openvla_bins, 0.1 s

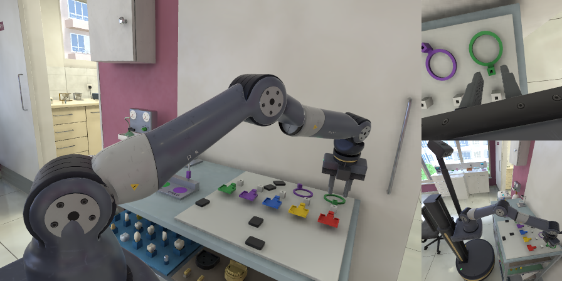R 398 158 783, 9 86 50, 90 15 -41, 31. Base. Camera 383, 4 -97 -24

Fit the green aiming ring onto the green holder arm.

128 128 128 128 128 128 72 128 128 128
